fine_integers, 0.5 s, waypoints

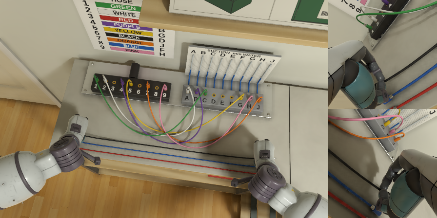R 726 -345 35, 4 -38 -92, 100 6 2, 0, tips 25 48 134, 28 65 136, 9 56 77. L 706 383 36, -1 37 -93, -100 -4 -1, 0, tips 24 -47 134, 28 -65 136, 9 -56 78. Base. Camera 478 -9 1094, 34 6 -94, 16 -99 -1
72648,-34536,3503,19426,20467,-3611,0,2506,4760,13386,2837,6531,13580,864,5628,7748,70627,38279,3617,-20559,19662,3913,0,2435,-4736,13431,2763,-6495,13589,869,-5618,7798,0,0,0

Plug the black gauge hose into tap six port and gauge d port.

73072,-33984,5950,19991,21045,-2750,0,2605,5895,12741,3020,5493,12919,865,5637,7795,71074,37791,6061,-21099,20196,3124,0,2588,-5877,12794,3011,-5490,13030,872,-5660,7735,-2,0,0
